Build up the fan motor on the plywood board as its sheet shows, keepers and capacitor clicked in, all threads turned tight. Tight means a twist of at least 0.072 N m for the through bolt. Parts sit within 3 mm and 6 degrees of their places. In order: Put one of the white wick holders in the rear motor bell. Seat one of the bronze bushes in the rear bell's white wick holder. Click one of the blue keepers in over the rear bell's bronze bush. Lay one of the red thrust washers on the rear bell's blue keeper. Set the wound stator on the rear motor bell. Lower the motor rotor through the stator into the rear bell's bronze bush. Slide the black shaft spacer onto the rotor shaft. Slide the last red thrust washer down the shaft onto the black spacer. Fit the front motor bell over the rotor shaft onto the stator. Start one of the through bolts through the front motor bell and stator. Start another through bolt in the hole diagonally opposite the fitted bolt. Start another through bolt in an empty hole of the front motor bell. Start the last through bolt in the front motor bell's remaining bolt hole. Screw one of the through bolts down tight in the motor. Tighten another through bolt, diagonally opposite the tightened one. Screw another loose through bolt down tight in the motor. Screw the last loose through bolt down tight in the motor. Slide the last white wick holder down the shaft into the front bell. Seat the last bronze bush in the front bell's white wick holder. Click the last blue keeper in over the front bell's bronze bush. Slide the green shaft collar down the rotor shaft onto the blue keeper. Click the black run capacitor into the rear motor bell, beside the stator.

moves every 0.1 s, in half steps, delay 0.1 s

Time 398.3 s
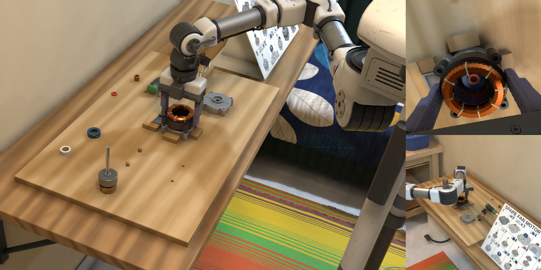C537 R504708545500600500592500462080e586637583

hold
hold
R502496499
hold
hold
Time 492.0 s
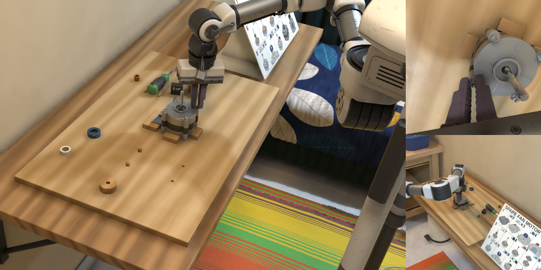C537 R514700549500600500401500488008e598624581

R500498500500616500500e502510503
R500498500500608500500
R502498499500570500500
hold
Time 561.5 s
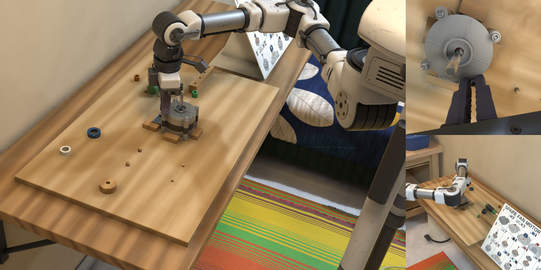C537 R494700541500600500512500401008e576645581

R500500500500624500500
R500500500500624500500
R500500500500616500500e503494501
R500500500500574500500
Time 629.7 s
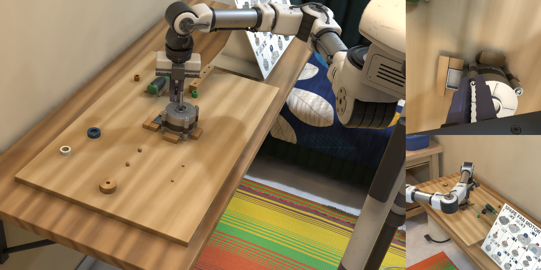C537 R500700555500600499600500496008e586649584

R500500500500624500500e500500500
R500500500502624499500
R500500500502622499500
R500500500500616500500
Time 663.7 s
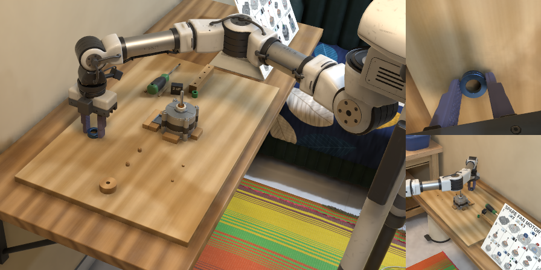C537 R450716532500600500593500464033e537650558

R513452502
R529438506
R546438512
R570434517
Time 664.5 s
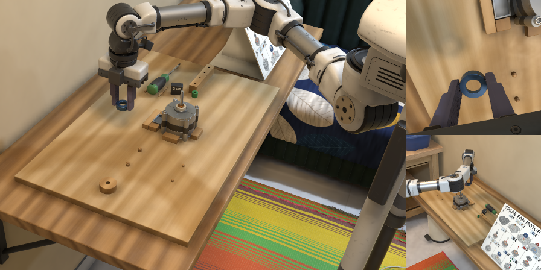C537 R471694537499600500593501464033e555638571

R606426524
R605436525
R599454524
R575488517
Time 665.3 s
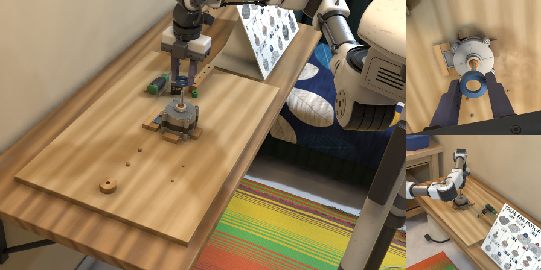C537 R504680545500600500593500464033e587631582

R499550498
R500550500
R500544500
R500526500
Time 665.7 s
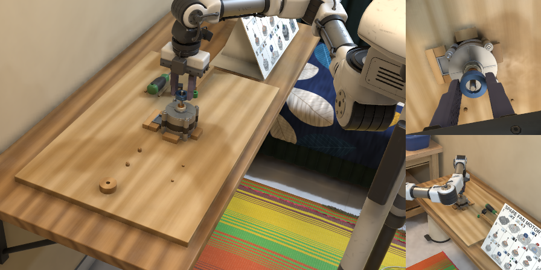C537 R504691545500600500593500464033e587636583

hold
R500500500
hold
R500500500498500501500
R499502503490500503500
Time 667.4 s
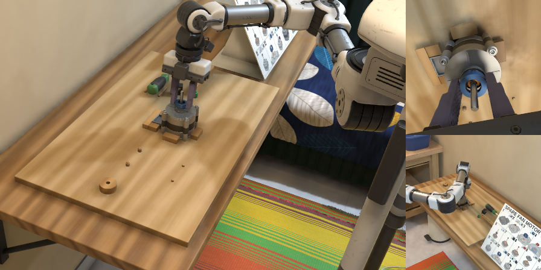C537 R504697545495599488593500464033e592644584

R500502500513500495500
R501502502511500496500
R501502502510500497500
hold
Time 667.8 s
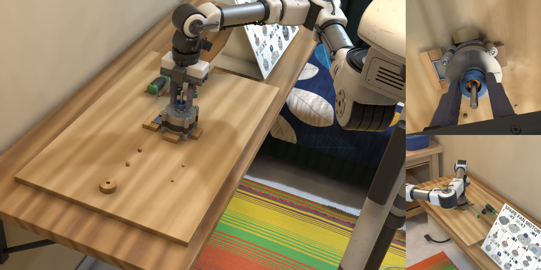C537 R504697545499600498593500464033e588640583

hold
hold
R500502500
R500506500
R500508500
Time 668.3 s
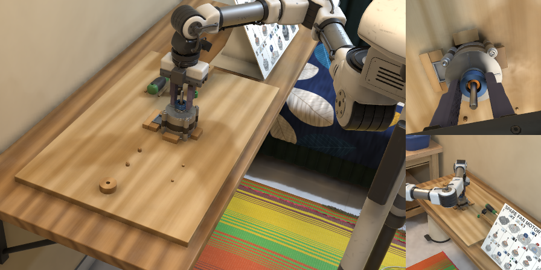C537 R504697545500600500593500464033e587639583

R500508500
R500510500
R500514500
hold
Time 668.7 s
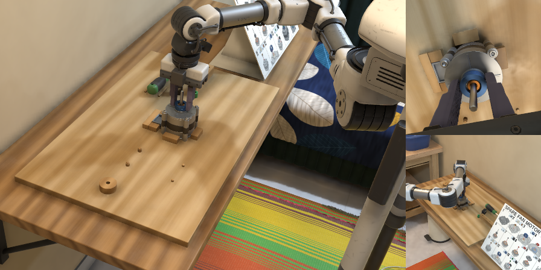C537 R504698545500600500593500464033e587639583

hold
R498502501
hold
hold
hold
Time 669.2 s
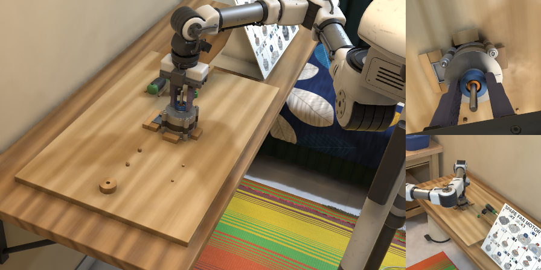C537 R504698545500600500593500464033e587639583

R500500500
hold
hold
hold
R500500500500500500510
R500500500500500500509
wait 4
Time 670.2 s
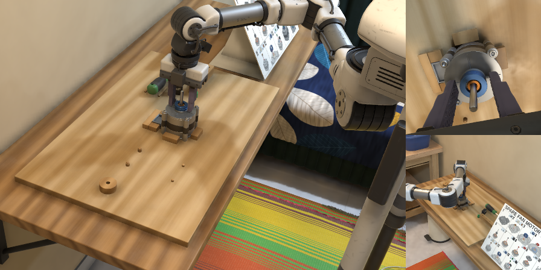C537 R504698545500600500593500464042e587639583

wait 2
R500484500
R500466500
R500446500
R500434500500500500491
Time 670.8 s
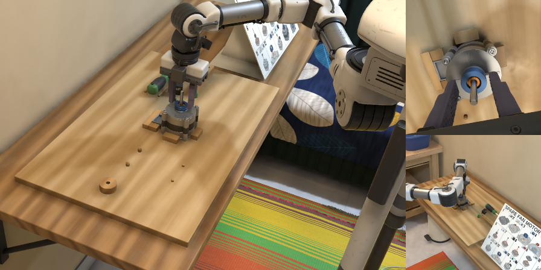C537 R504695545500600500593500464042e587637583

R502430503
R504438514499496498500
R510470545499486498500
R516506579500476500500
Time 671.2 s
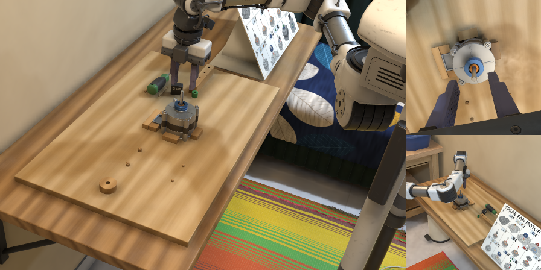C537 R505681547500600500594500465033e588631582

R521540601500470500500
R524558606500466500500
R523564604500466500500
R523562600502468499500
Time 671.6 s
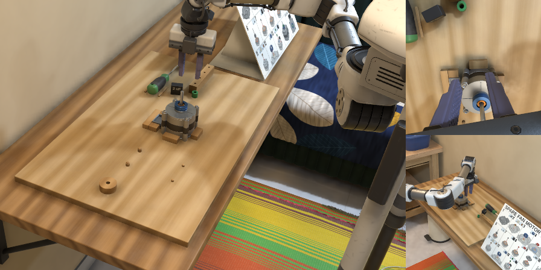C537 R508687566500600499599500484033e597637584

R519556584502470499500
R514548564500474500500
R511544542500484500500
R506542527
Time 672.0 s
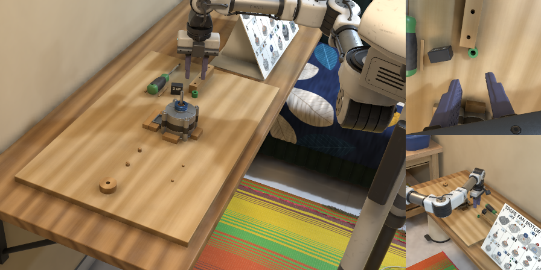C537 R512699583500600499600500506033e603645585

R503544517
R501540509
R502526503
hold
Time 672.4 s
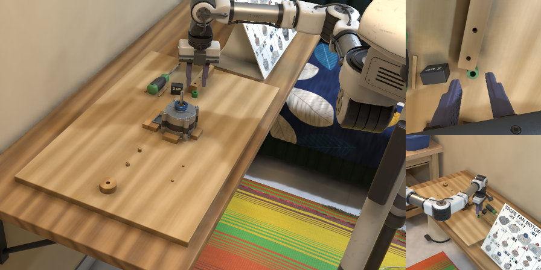C537 R513708588501600499600499509033e604649585

hold
hold
R497514499501500502500
R497526499
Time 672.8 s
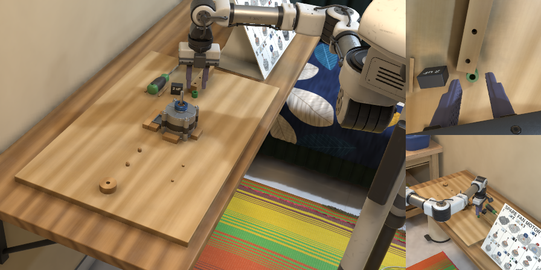C537 R513709588500600500600500509033e604650585

R500532500
R500528500
hold
R500506500
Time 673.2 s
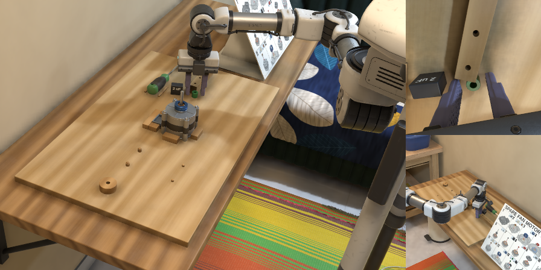C537 R513715588500600500600500509033e604653585

hold
R500500500502500499468
hold
hold
hold
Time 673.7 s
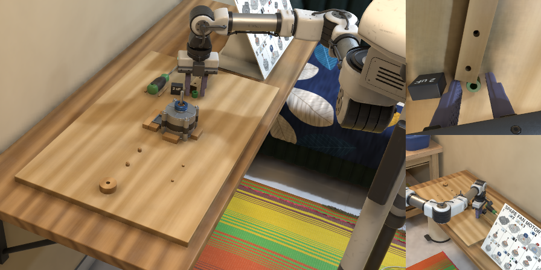C537 R513715588500600501600500509033e604653585

hold
hold
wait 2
R500480500
R499456498
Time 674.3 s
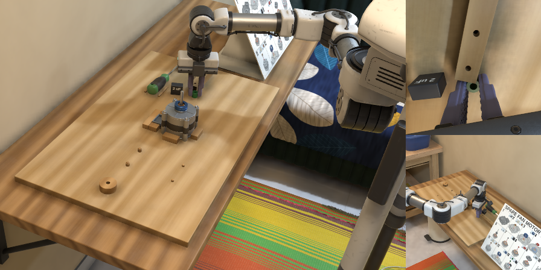C537 R513715588500600501600500509016e604653585

R500440496
R498434489500502500500
R496434477500508500500e495472499
R490436459498514501500e487474498
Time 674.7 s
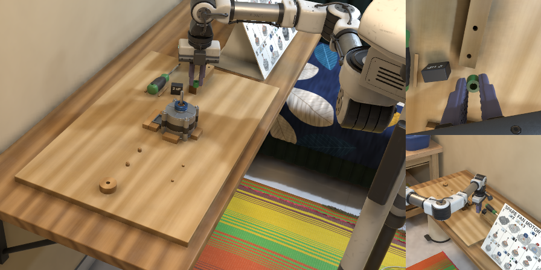C537 R513704587500600501600500508016e604647585

R484436433498522501500e480472498
R479432413500528500500e475460496
R478432402500530500500
R479432399500530500500
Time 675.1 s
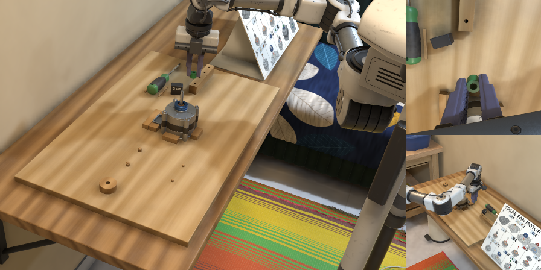C537 R510690574499600501600501493016e600640585

R480434405500530500500
R481442412498528501500
R484464428497524499500
R487488445497518499500
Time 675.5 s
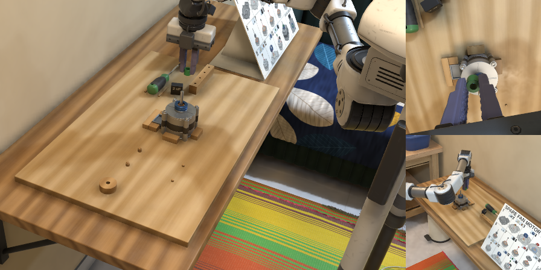C537 R506676553499600501596501472016e592630582

R493514467500512500500
R497530483
R499524494
R499510498
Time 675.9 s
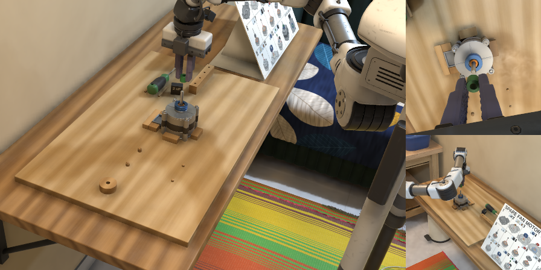C537 R504678545500600501593500463016e587629581

hold
hold
R501514502
R499526503
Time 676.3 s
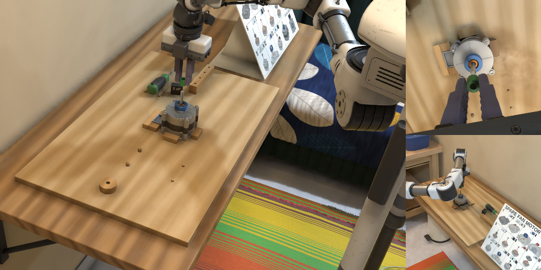C537 R504679545500600501593501463016e587629581

R499526503
R500520500
R502514499
R500510500
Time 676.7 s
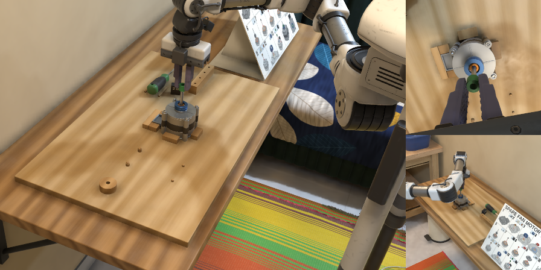C537 R504684545500600501593501463016e587632582

R499506503
hold
R500500500
hold
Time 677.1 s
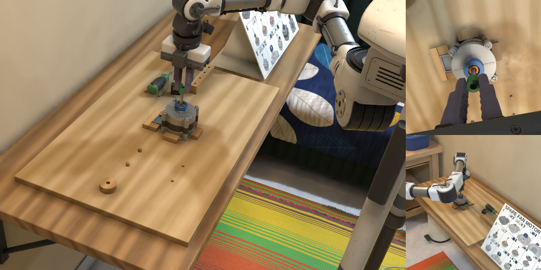C537 R504685545500600501593500463016e587633582

R500502500
R500516500
R500530500
R500536500
R500536500
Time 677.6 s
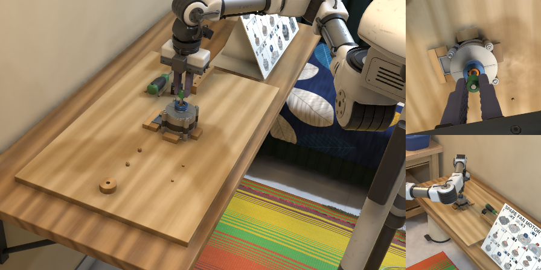C537 R504689545500600501593500463016e587634582

R500528500
R500516500
R500508500
hold
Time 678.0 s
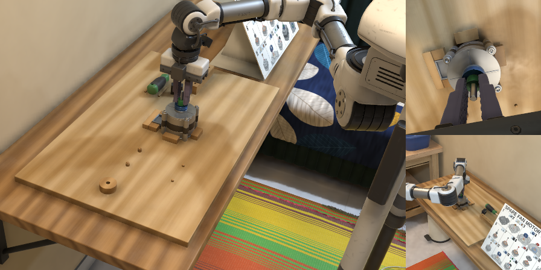C537 R504694545500600501593501463016e587637583

hold
R500500500500500500510
R500500500500500500508
hold
hold
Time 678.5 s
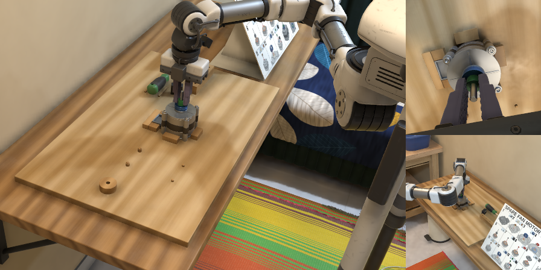C537 R504695545500600501593501463016e587637583

hold
hold
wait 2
R500478500
R500454500
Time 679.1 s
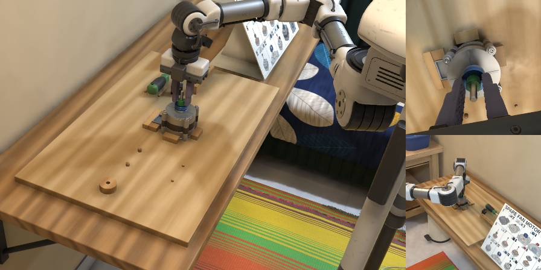C537 R504694545500600501593500463024e587637583

R500436500
R501434502500504500517
R499442514500524500500
R497458527500548500500
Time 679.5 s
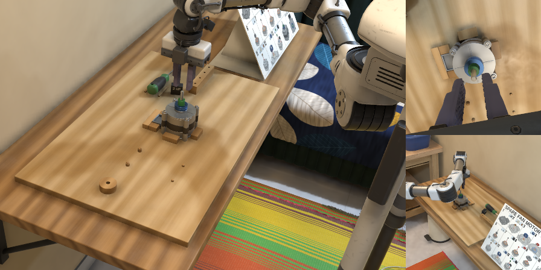C537 R504681546499600501592501460024e587631582

R496478541498574501500
R495496551498592501500
R494508557500598500500
R494518554500600500500
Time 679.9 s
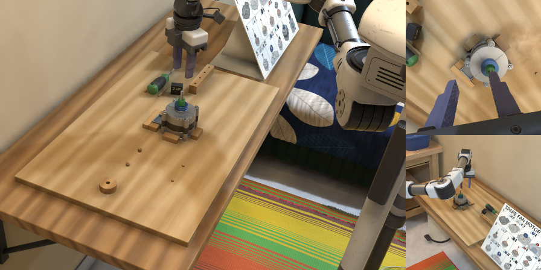C537 R503677555500600500556500417041e590626581

R494526554500600500500
R494530557500600500500
R494530557500598500500
R494528554501596502500
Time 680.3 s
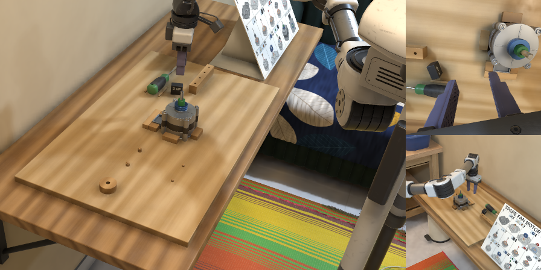C537 R502683567500600500486500401041e592624580

R496528553501596502500
R496530553500598500500
R494530554500600500500
R495530551502600499500e491506501
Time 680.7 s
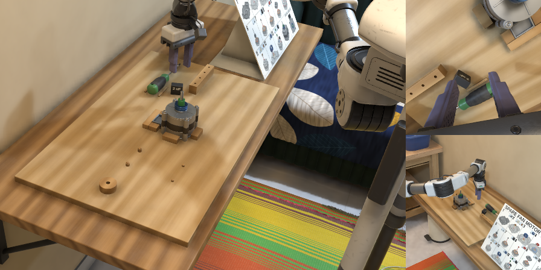C537 R501689578500600499425499434041e592623580

R496528544503600501500
R497528534501594502500
R497532527501562502500
R498538524500526500500
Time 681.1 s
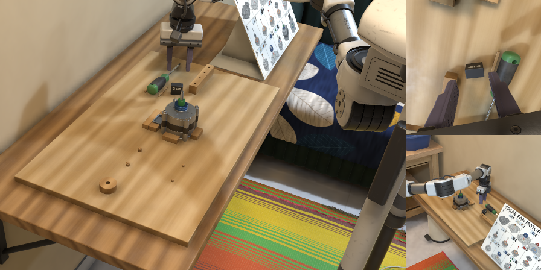C537 R500695587500600500400500497041e590624580

R498542517
R499540510
R499526503
hold
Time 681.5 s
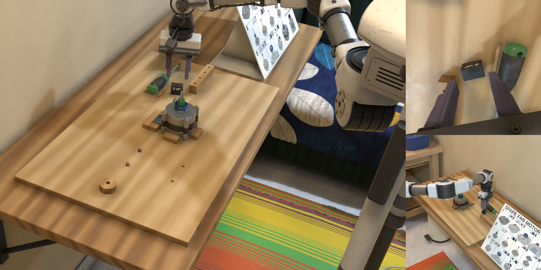C537 R500704590500600500400500502041e589628581

hold
hold
R501516497
R501532497500498500500
R501534497
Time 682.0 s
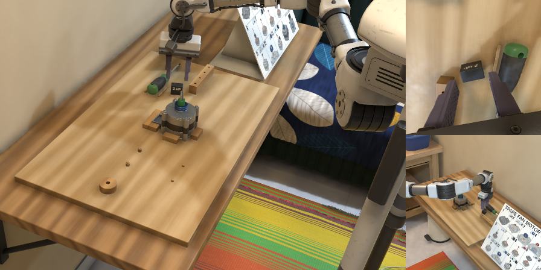C537 R500705590500600500400500502041e589629581

R500526500
R500524500
R500522500
R500514500
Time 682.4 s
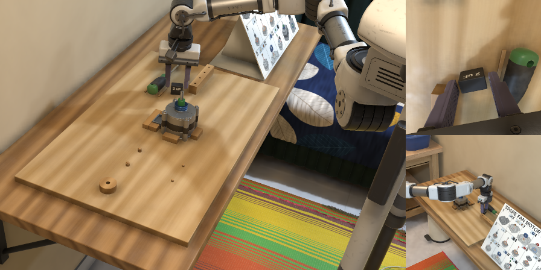C537 R500712589500600500400500501041e588632582

hold
hold
R500500500500500500460
hold
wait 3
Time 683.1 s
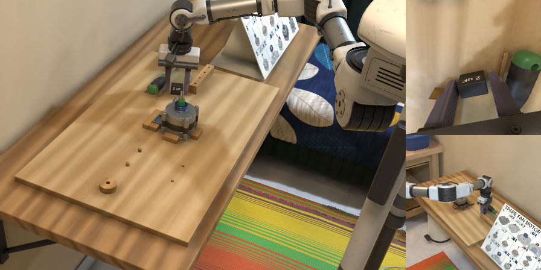C537 R500713589500600500400500501041e588633582

hold
hold
hold
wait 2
R500476500
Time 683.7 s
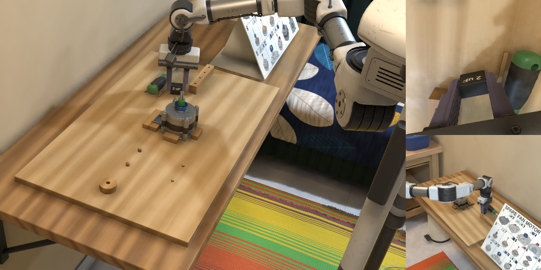C537 R500713589500600500400500501033e588633582

R500454496
R498438485500496500500
R493436472500486500500
R486438448500456500500
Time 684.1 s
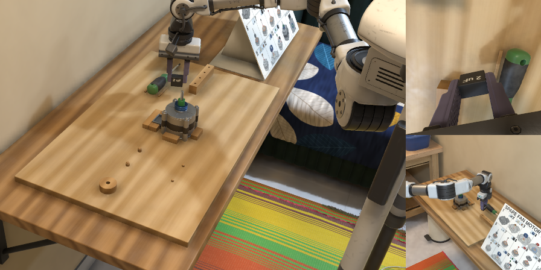C537 R499704587499600500400499499033e589629581

R481440423500424500500
R477442405501408497500
R476444398499406498500
R475458401499410498500
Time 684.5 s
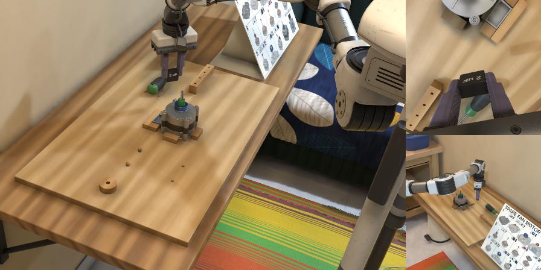C537 R495691571500600501415500447033e586623579

R478476411500420500500
R483502427500436500500
R488524447500452500500
R493542472498474501500
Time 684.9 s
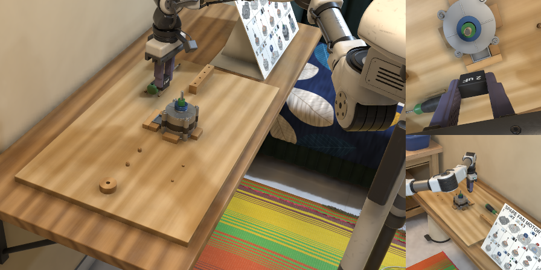C537 R491688553500600501454501411033e579622577

R496550489
R499552498
R500550500500500500500
R501548502
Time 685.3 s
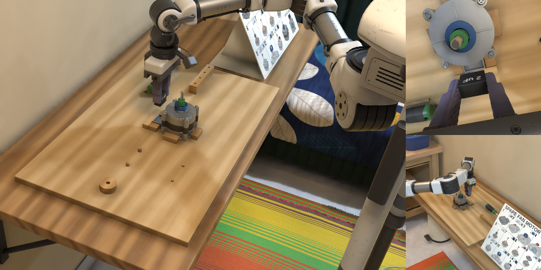C537 R491698551500600500461500408033e577627578

R501542502
R500526500
hold
hold
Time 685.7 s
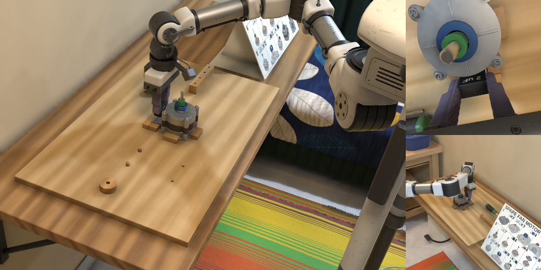C537 R491705551500600500461500408033e576631579

hold
R500510500500498500500
R502520499
R502522499500498500500
R500514500
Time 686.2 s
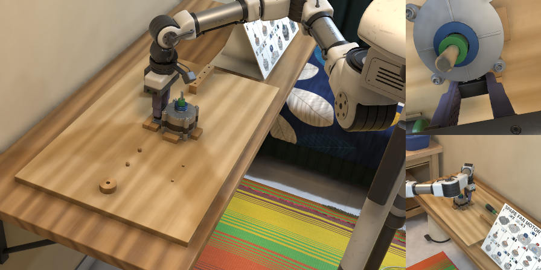C537 R491708551500600500462500407033e576632579

R499510498
R500510500
R500506500
hold
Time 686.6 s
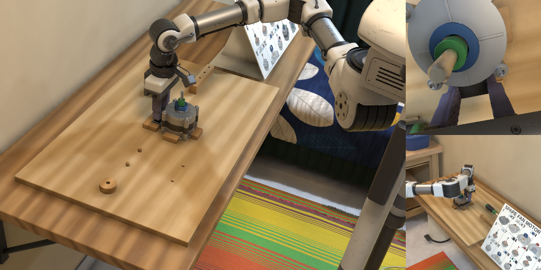C537 R491710551499600500462500407033e575633580

hold
R500506500
R500510500
R500512500
R500516500
R500518500
R500518500
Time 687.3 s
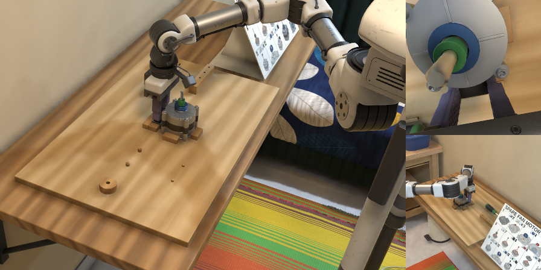C537 R491710551499600500462500407033e575634580

R500518500
hold
hold
R498502501
hold
